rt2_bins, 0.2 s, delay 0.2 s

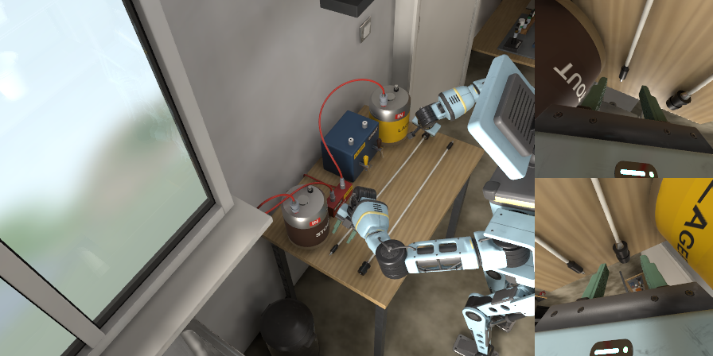R 559 -343 862, 15 -47 -87, 97 -8 21, 56. L 592 305 860, 22 42 -88, -97 2 -23, 56. Base. Camera 13 1133 2525, 47 -42 -78, -79 -59 -16

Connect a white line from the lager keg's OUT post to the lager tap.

0 128 128 128 128 128 128 126 128 128 128 128 128 128 125 128 128 128
